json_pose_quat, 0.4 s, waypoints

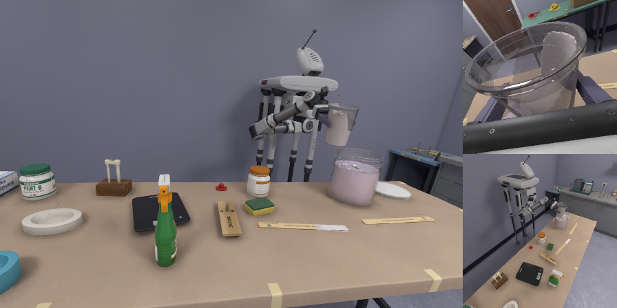R 799 -142 335, 93 9 -36, 6 -99 -9, 96. Base. Camera 1558 -693 421, -95 16 -28, 15 99 6
{"arm": {"position": [0.799, -0.142, 0.335], "rotation": [0.055, -0.824, -0.001, -0.564], "gripper": 0.096}, "base": [0.000, 0.000, 0.000]}

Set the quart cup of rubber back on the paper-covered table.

{"arm": {"position": [0.854, -0.181, 0.328], "rotation": [-0.086, -0.797, 0.174, -0.572], "gripper": 0.093}}
